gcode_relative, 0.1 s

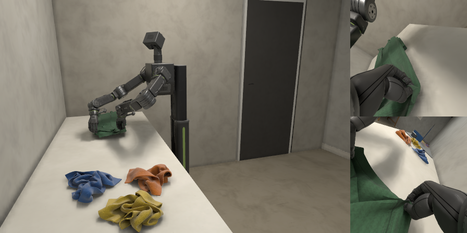R 543 85 858, 0 0 -100, 10 99 0, 0, tips 14 41 100, 16 53 105, 2 50 104, -11 46 102, -23 48 92. L 351 101 860, -1 0 -100, -7 100 0, 0, tips 13 -40 101, 18 -50 106, 3 -46 104, -11 -43 103, -23 -44 92. Base. Camera 466 1850 1372, -27 -93 -24, -96 28 -2

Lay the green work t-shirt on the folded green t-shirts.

T1 G91 G1 X-0.4 Y-1.0 Z3.0
T2 G91 G1 X-0.1 Y-1.0 Z2.7 A0.2 B-0.1 C0.0 S0.0
